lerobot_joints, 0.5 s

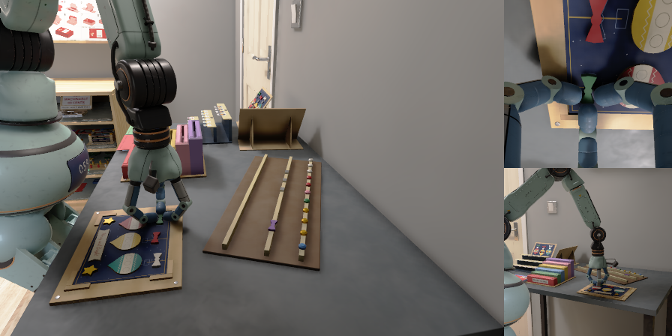R joints 45 35 115 14 25 150, 282 -319 7, 0 0 -100, -88 47 0, 11, tips 0 -15 133, 12 8 133, -9 5 130. Torso joints 257. Base. Camera 349 -848 336, 18 90 -40, 98 -19 2
{"j1.pos": 45.3, "j2.pos": 34.5, "j3.pos": 115.5, "j4.pos": 14.5, "j5.pos": 24.6, "j6.pos": 150.2, "grip.pos": 8, "thumb_x.pos": 0.0, "thumb_y.pos": -15.2, "thumb_z.pos": 132.6, "index_x.pos": 12.0, "index_y.pos": 8.3, "index_z.pos": 132.7, "middle_x.pos": -9.4, "middle_y.pos": 5.2, "middle_z.pos": 130.5, "t1.pos": 256.8, "forward.pos": 0.0, "left.pos": 0.0, "turn_left.pos": 0.0}

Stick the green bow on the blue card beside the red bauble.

{"j1.pos": 45.2, "j2.pos": 34.6, "j3.pos": 115.4, "j4.pos": 14.5, "j5.pos": 24.7, "j6.pos": 150.2, "grip.pos": 12, "thumb_x.pos": 0.0, "thumb_y.pos": -18.2, "thumb_z.pos": 132.6, "index_x.pos": 15.0, "index_y.pos": 10.3, "index_z.pos": 132.8, "middle_x.pos": -12.4, "middle_y.pos": 7.2, "middle_z.pos": 130.5, "t1.pos": 256.8, "forward.pos": -0.2, "left.pos": -0.2, "turn_left.pos": 0.0}
